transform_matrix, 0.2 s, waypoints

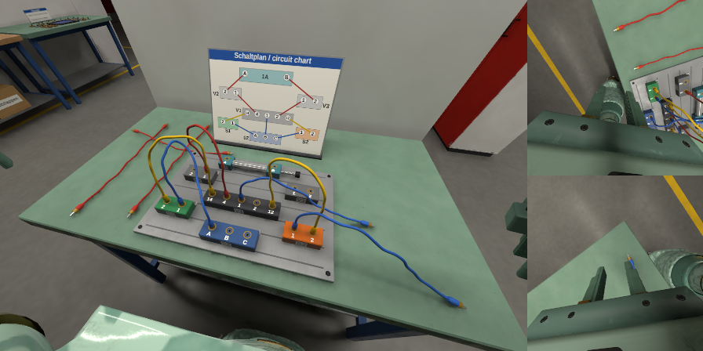R 338 -391 170, -14 -32 -94, -91 41 0, 34. L 264 518 278, 1 0 -100, 82 -57 1, 34. Base. Head 12 47. Camera 141 17 500, 66 14 -74, 21 -98 0
right matrix: -0.388 -0.911 -0.142 0.338 -0.853 0.413 -0.318 -0.391 0.349 -0.002 -0.937 0.170; gripper: 0.034
left matrix: 0.569 0.823 0.010 0.264 0.823 -0.569 -0.005 0.518 0.002 0.011 -1.000 0.278; gripper: 0.034
base: 0.000 0.000 0.000
head: 0.210 0.826

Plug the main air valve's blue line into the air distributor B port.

right matrix: -0.631 -0.758 -0.167 0.350 -0.731 0.653 -0.200 -0.370 0.260 -0.004 -0.966 0.162
left matrix: 0.566 0.824 0.009 0.263 0.825 -0.566 -0.008 0.518 -0.001 0.012 -1.000 0.277
head: 0.208 0.826
